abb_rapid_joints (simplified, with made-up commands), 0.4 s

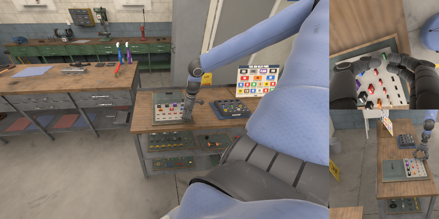R joints -18 119 -4 130 -53 0 11, 512 -550 38, 9 -6 -99, -58 81 -10, 12, tips 0 -18 159, 15 17 160, -15 16 160. Torso joints 647. Base. Head -37 40. Camera 121 -60 612, 61 -46 -65, -61 -80 0
MoveAbsJ [-17.7,119.0,-4.1,130.4,-53.4,0.2,10.8], v10, fine, tool0;
g_MoveTo 12.2;
Set_thumb [0.0,-18.1,158.6];
Set_index [15.2,16.8,159.9];
Set_middle [-15.2,16.4,159.8];
Set_torso [647.3];
Set_base [0.0,0.0,0.0];
Set_head [-37.3,40.1];

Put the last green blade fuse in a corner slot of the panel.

MoveAbsJ [-18.4,118.6,-4.1,130.6,-53.2,-0.6,10.8], v20, fine, tool0;
g_MoveTo 12.6;
Set_thumb [0.0,-17.9,158.4];
Set_index [15.2,16.9,159.9];
Set_middle [-15.2,16.5,159.8];
Set_head [-37.1,40.1];
